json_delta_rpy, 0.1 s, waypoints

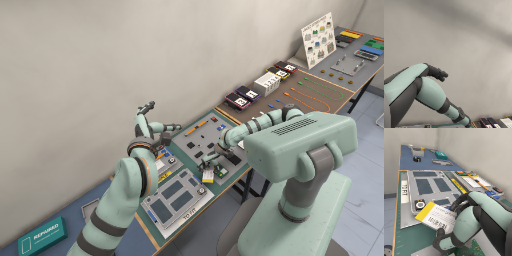R 387 -126 54, -31 43 -85, 82 57 -1, 28, tips 14 12 92, 14 68 92, 5 38 53. L 392 45 563, 7 -93 -37, -97 2 -24, 81, tips 13 10 103, 18 -89 104, 3 -89 105. Base. Camera 58 286 942, 48 -49 -73, -76 -64 -7

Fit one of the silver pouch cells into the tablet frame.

{"right": {"position": {"x": 7.3, "y": 57.4, "z": -0.1}, "rotation": {"roll": 0.1, "pitch": -0.6, "yaw": -13.8}, "grip": 0.17, "thumb": {"thumb_x": -0.5, "thumb_y": 9.7, "thumb_z": -3.2}, "index": {"index_x": 1.7, "index_y": -13.1, "index_z": -4.0}, "middle": {"middle_x": 0.0, "middle_y": -0.5, "middle_z": 0.7}}, "left": {"position": {"x": 0.0, "y": 0.4, "z": 0.0}, "rotation": {"roll": -0.1, "pitch": -0.1, "yaw": 0.1}}, "base": {"forward": 0.2, "left": -0.1, "turn_left": 0.0}}
